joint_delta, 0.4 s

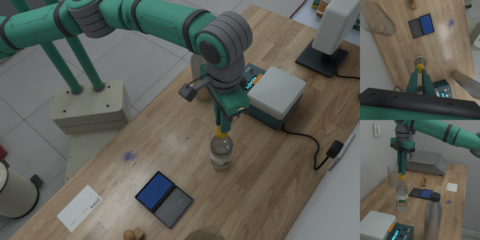R joints -89 102 83 47 86 102 111, 368 702 241, 1 1 -100, -94 -33 -1, 13. Camera 734 634 862, -54 -5 -84, 8 99 -11

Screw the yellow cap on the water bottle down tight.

R373525458756537391369557
